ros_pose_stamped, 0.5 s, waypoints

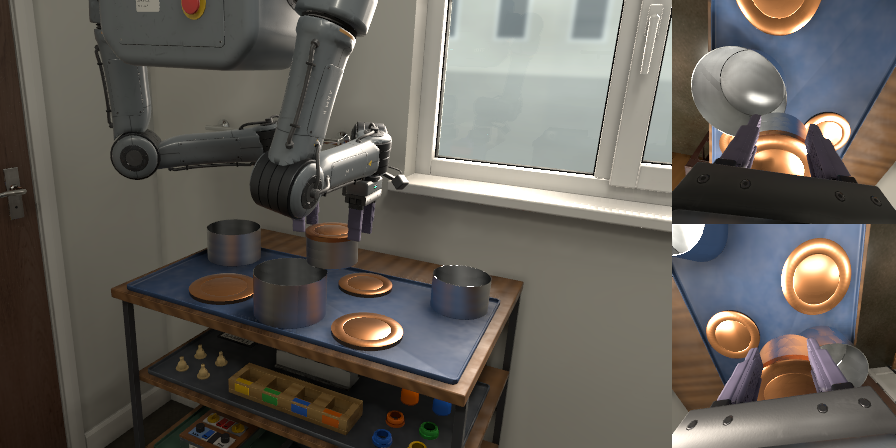R 305 -158 200, -1 4 -100, -100 -7 1, 57. L 296 -20 198, -1 -4 -100, 100 8 -1, 57. Base. Camera -756 -665 576, 84 45 -29, 48 -88 3
right_pose: {position: {x: 0.3054, y: -0.1577, z: 0.1998}, orientation: {x: -0.731, y: 0.682, z: 0.020, w: 0.011}}
right_gripper: {position: 0.0568}
left_pose: {position: {x: 0.2956, y: -0.0202, z: 0.1981}, orientation: {x: 0.680, y: 0.733, z: -0.017, w: 0.012}}
left_gripper: {position: 0.0569}
base: {forward: 0.0000, left: 0.0000, turn_left: 0.000}

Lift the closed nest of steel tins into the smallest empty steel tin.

right_pose: {position: {x: 0.3063, y: -0.1513, z: 0.2012}, orientation: {x: -0.734, y: 0.679, z: 0.029, w: 0.019}}
right_gripper: {position: 0.0560}
left_pose: {position: {x: 0.2980, y: -0.0284, z: 0.2020}, orientation: {x: 0.681, y: 0.732, z: -0.023, w: 0.025}}
left_gripper: {position: 0.0561}
base: {forward: 0.0706, left: -0.1289, turn_left: 0.002}
